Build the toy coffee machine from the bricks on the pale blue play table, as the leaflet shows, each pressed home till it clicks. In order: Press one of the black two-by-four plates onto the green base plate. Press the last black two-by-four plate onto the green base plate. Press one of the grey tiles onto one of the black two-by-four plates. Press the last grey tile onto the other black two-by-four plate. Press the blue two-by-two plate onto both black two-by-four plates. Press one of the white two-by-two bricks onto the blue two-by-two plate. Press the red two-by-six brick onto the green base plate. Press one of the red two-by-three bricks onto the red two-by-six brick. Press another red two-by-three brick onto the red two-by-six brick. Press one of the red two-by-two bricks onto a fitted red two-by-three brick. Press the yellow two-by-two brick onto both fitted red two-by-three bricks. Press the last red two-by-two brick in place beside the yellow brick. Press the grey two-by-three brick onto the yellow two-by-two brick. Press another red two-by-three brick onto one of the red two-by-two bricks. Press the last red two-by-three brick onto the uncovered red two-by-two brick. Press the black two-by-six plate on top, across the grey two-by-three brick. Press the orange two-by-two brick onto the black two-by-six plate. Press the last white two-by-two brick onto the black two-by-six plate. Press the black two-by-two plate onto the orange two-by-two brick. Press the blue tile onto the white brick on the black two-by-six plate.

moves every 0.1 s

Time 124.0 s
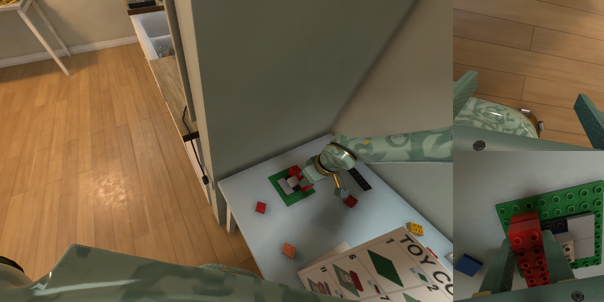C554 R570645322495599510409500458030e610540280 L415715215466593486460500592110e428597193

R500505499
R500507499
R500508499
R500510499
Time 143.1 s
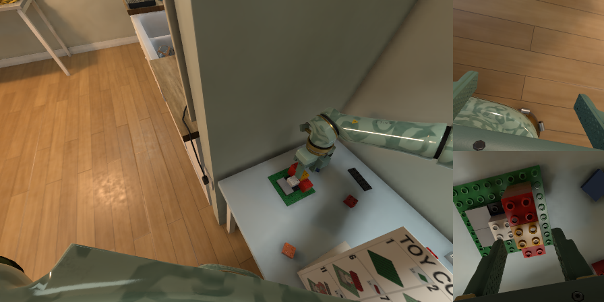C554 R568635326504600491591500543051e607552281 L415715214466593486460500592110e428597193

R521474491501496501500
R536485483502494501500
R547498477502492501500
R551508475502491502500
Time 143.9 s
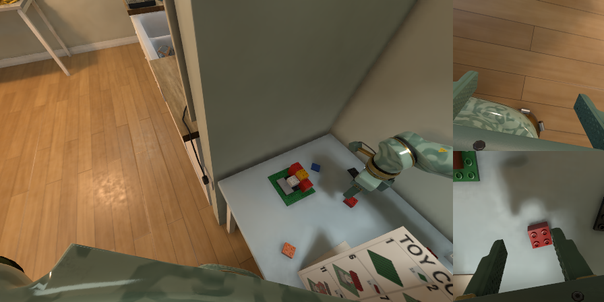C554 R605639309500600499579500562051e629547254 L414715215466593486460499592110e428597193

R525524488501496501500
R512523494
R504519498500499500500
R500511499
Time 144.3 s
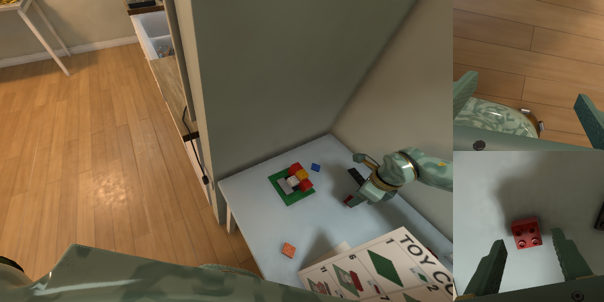C554 R609648307500600500577501564051e629551251 L415715214466593486460500592110e428597193

hold
R500500500
hold
R499501500
R499506499
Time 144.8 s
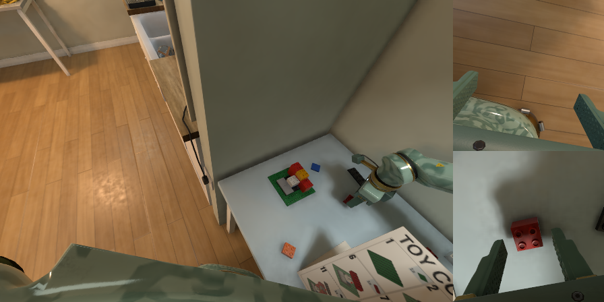C554 R609648307500600500577500564051e629551251 L415715214466593486460500592110e428597193

R499510498
R499511499
R499509500
R499506500
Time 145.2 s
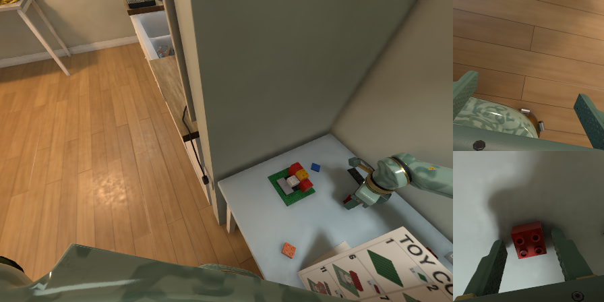C554 R609652307500600500577500564051e628554252 L415715214466593486460500592110e428597193

R500503500
hold
hold
R500499499501500500492
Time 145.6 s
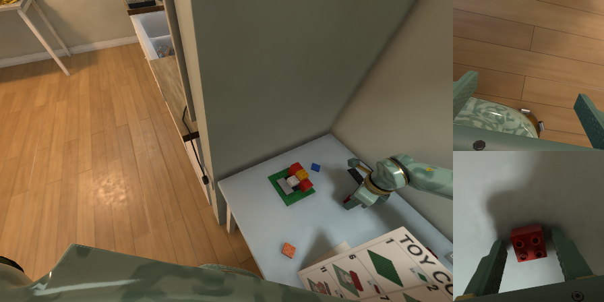C554 R609653307500600500577500564051e628554253 L415715214466593486460500592110e428597193

hold
R500500500500500500492
hold
R500500500500500500492
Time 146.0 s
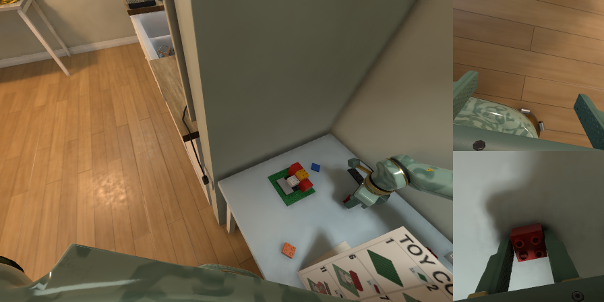C554 R609653307500600500577500564035e628554252 L415715214466593486460500592110e428597193

hold
R500499499500500500492
hold
hold
hold
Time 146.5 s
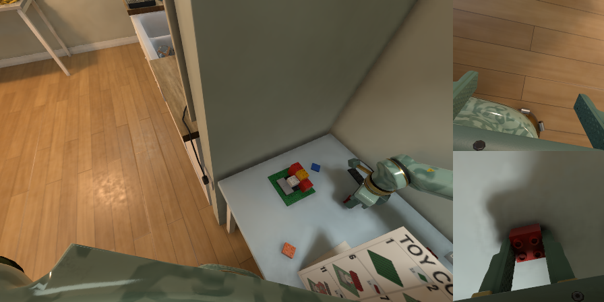C554 R609653306500600500577500564031e628554252 L415715214466593486460500592110e428597193

R500494500
R499486501
R492475503500502500500
R483467506500504500500e503483501
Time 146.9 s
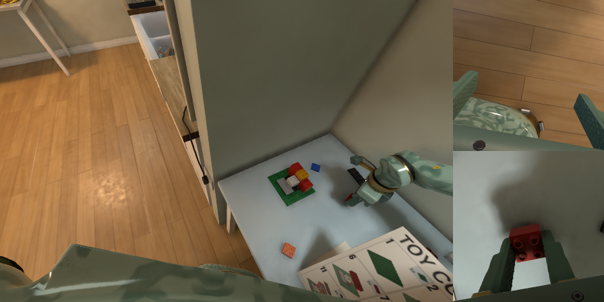C554 R608648307500600500577500563031e629551251 L414715214466593486460500592110e428597193

R469467511500506500500
R455472515499508500500
R446478518499510500500
R445483518500511500500
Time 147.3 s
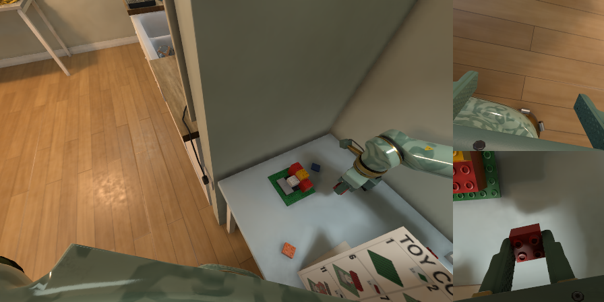C554 R591636313500600500584500554031e626547259 L415715214466593486460500592110e428597193

R450488517500510500500
R457493514500508500500
R470501510500506500500
R481508506501504501500
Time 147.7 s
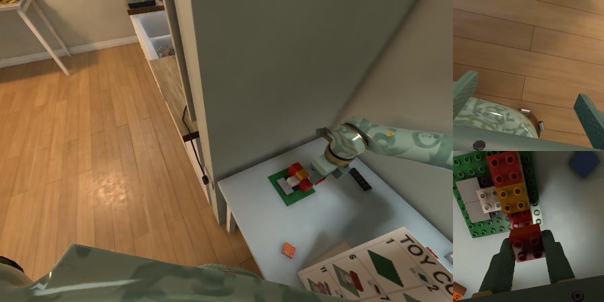C554 R573633319501600500590500543031e618549270 L415715214466593486460500592110e428597193

R491507503
hold
R500499500500500500500
hold
hold
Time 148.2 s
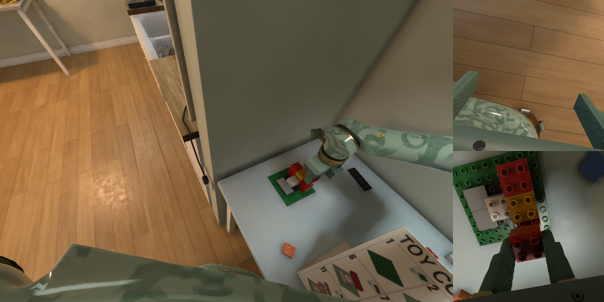C554 R571634319500600500591500542031e617551271 L415715214466593486460500592110e428597193

hold
R500502500
R501505501
R501508501
R500510500
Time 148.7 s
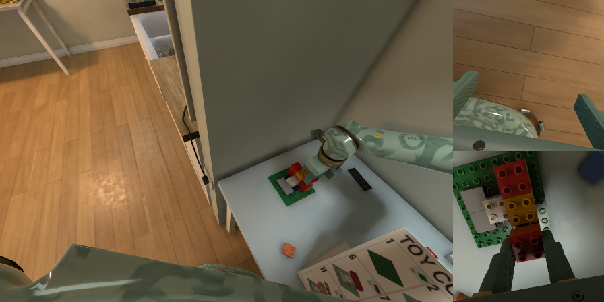C554 R571636320500600500591500542031e616552272 L415715214466593486460500592110e428597193

R500510500
R500509500
R500507500
R500505500
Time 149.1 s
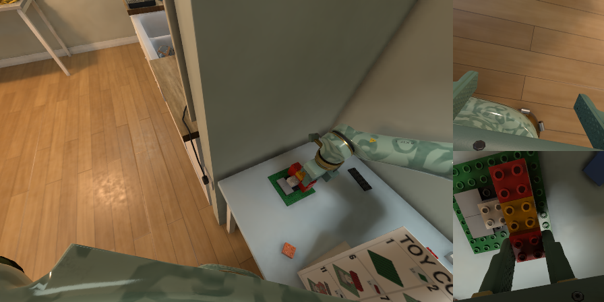C554 R571640320500600500591500542031e615554272 L415715214466593486460500592110e428597193

R500503500
R500504500
R500505500
R500506500
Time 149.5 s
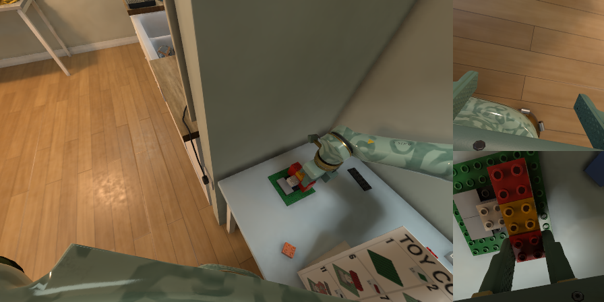C554 R571641320500600500591500542031e615555272 L415715215466593486460499592110e428597194

R500508499
R500509499
R500508499
hold
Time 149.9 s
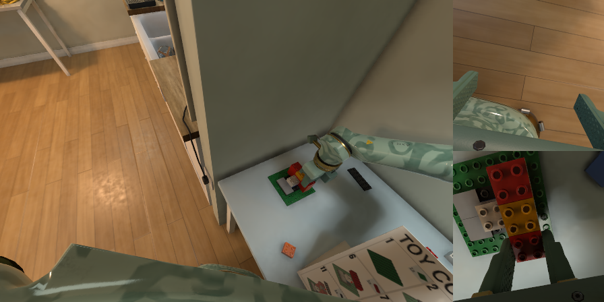C554 R571642320500600500591500542031e615555273 L415715215467593486460499592110e428597194

hold
R500504499
R500500499
hold
R500499500500500500510
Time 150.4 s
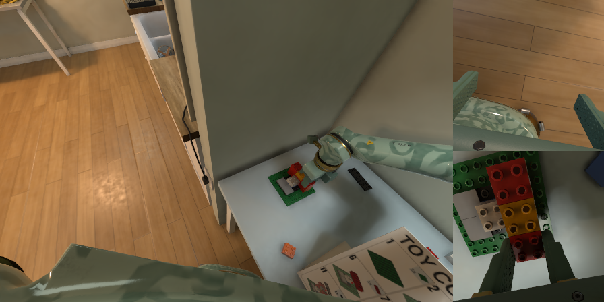C554 R571642320500600500591500542031e615555272 L415715214466593486460500592110e428597193

R500499500500500500508
hold
hold
R500498500
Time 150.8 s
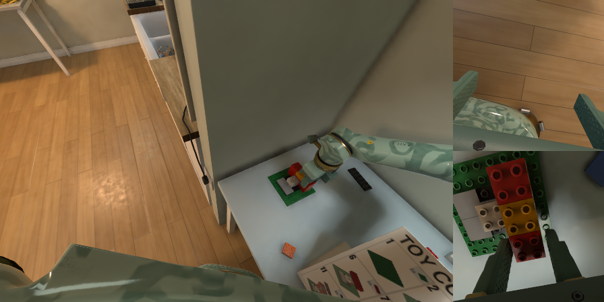C554 R571642320500600500591500542039e615555272 L415715214466593486460500592110e428597193

R499488500
R501477498500501500529
R510473490500505500500e514482489
R521476481500510500500e521482479
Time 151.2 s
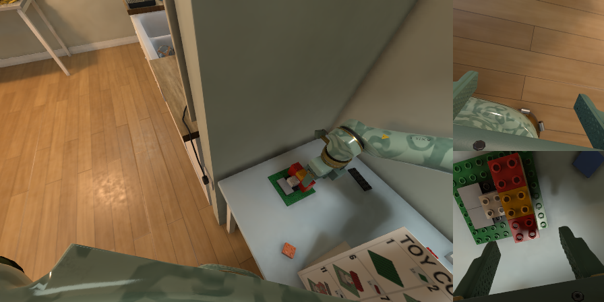C554 R574633317500600501593500538068e618550270 L415715214466593486460500592110e428597193

R532483470499515500500
R540491462499519500500
R544497459500521500500
R545501458500522500500
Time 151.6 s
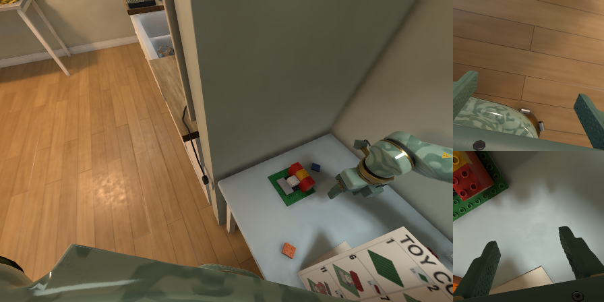C554 R590629302500600501599500511068e630546252 L414715214466593486460500592110e428597193

R544503458499522500500
R544504458499522500500
R544505459499521500500
R544505459500521499500
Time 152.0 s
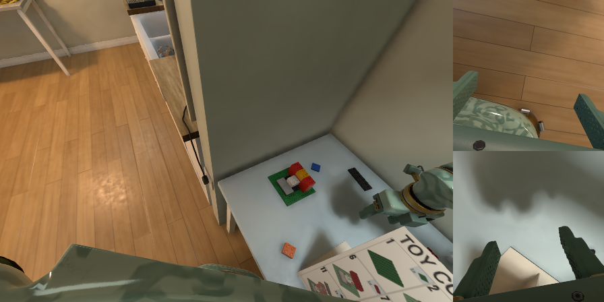C554 R609631285500600500598501479068e636544229 L414715214466593486460499592110e428597193

R544505459500521499500
R544506459500521500500
R543506459499521500500
R544507458499522499500
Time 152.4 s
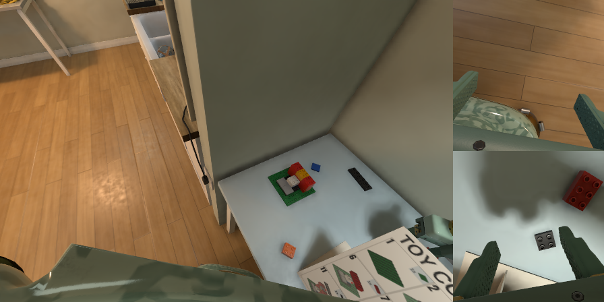C554 R627634267500600500586500450068e636539209 L414715214466593486460499592110e428597193

R544508459500521499500
R544508459500521500500e494495472
R543510459500521500500e493497475
R541512462500520499500e495499483
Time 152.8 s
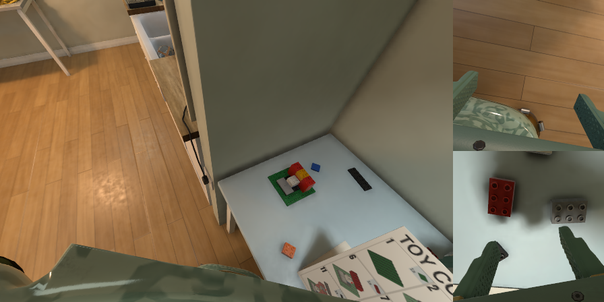C554 R646638250500600500567500426068e633536197 L415715214466593486460499592110e428597193

R534515468499516499500
R526516476500512499500
R514519487500507500500
R505518496
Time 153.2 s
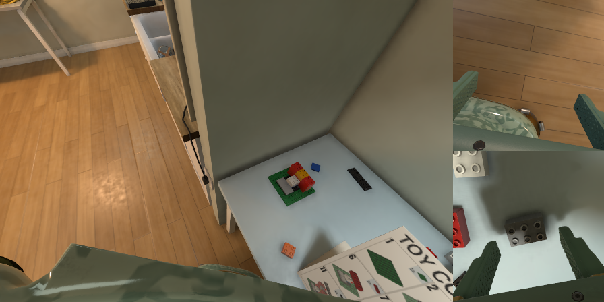C554 R655646242499600500555500416068e633538197 L415715215466593486460499592110e428597193

R500511500
hold
hold
hold
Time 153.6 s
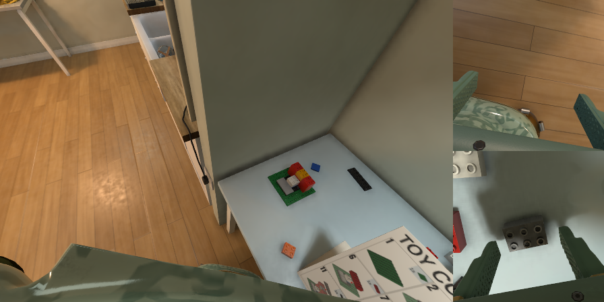C554 R655648242500600500555500416068e634538199 L415715215466593486460499592110e428597193

R499506502500499499500
R498512502
R498513501
R499509501
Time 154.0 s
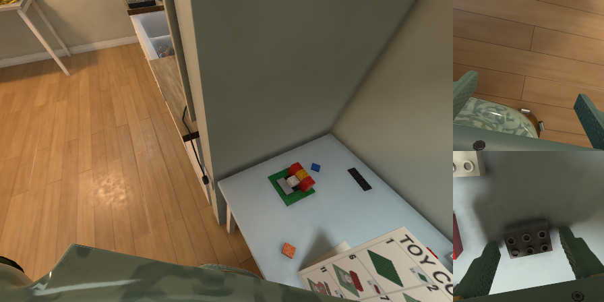C554 R654652242500600500555500417068e634539202 L414715214466593486460500592110e428597193

R499505500
R500503500
hold
hold
hold
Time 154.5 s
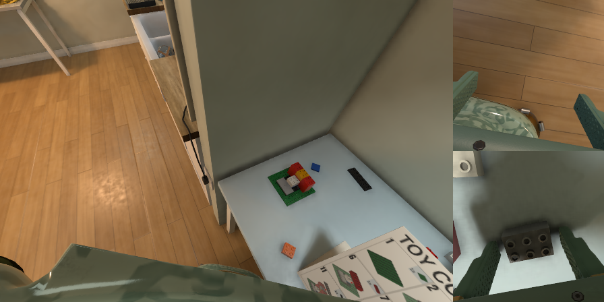C554 R654654242501600500555500417068e635540204 L415715214466593486460500592110e428597193

R499499500500500500492
hold
R500500500
R500500500500500500492
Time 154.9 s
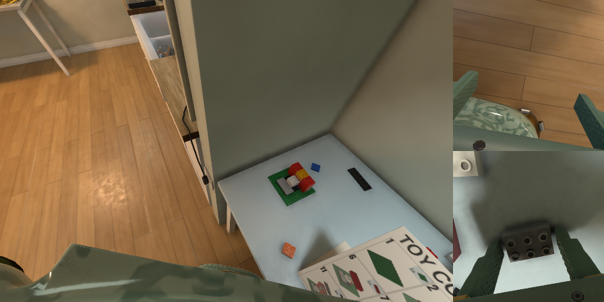C554 R654654242501600500555500417051e635540204 L415715215466593486460500592110e428597193

hold
R500500500500500500492
hold
R500500500500500500492
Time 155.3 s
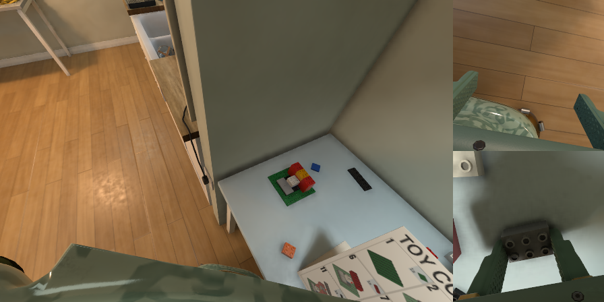C554 R654654242501600500555500417047e635540204 L415715214466593486460500592110e428597193

hold
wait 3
R500493500
R498486501500499500500
R490479509500496500500
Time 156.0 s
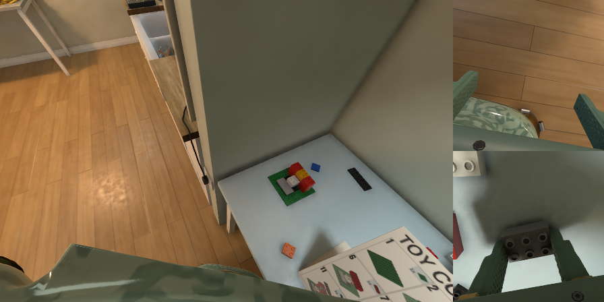C554 R654651242501600500556500417047e634539202 L414715214466593486460500592110e428597193

R480475518500491501500
R470476529500486501500
R462479537500483500500
R457484541500481500500
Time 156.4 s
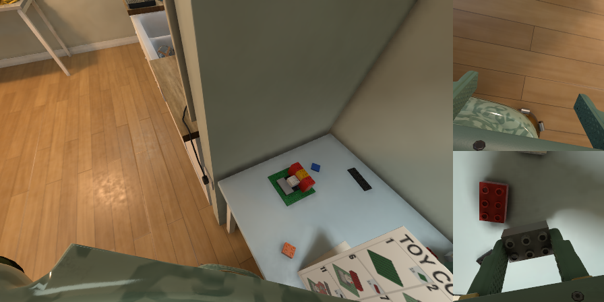C554 R643641254501600500570500429047e634537200 L415715215466593486460499592110e428597193

R456488542500480501500
R455491542500480501500
R455491542500479501500
R455492542500480500500
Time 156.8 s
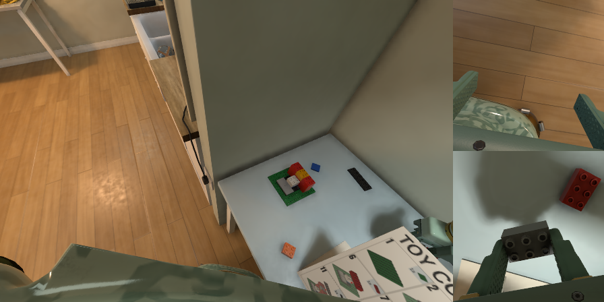C554 R624637271500600500588500452047e636540212 L415715214466593486460500592110e428597193

R455492543500480500500
R455493543500480500500
R455493542500479501500
R455494542500479501500
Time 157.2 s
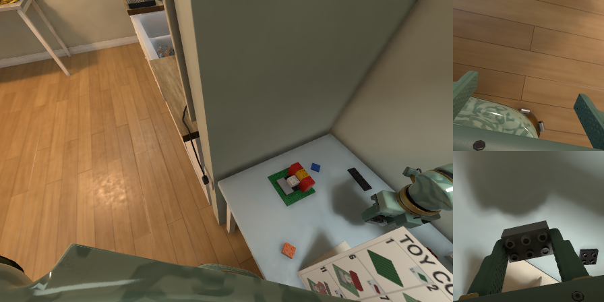C554 R605633289500600500598499480047e635546232 L415715214466593486460500592110e428597193

R456494541501480501500e487504552
R455494542501480500500e482503555
R455494543500480500500
R455496543500480500500
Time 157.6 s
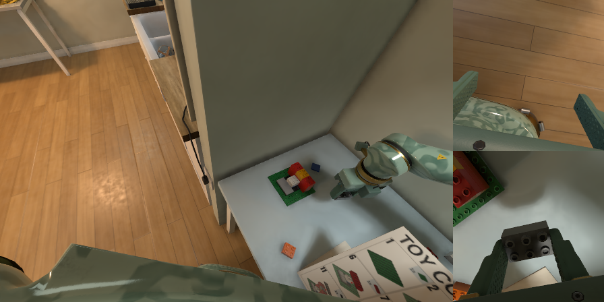C554 R586631306500600500599500510047e628548255 L415715214466593486460500592110e428597193

R457497541501480500500
R460500536501482501500
R467503530500485501500
R476506522500489500500
